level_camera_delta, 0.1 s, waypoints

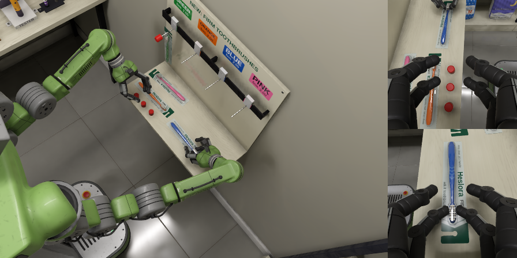R 131 1358 495, -45 68 58, 78 0 62, 40, tips 18 -28 147, 18 28 147, -18 11 148, -18 -12 148. L -89 1250 674, 54 72 -44, -72 12 -68, 36, tips 18 26 147, 18 -26 147, -18 -26 147, -18 26 147. Base. Camera 1389, 9 92 39, 100 -10 0

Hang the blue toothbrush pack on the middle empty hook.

R500430513510487467501t500499500i500500500m500484492r500516493 L500500500500500500501t500499500i500500500m500500500r500500500 B500500500
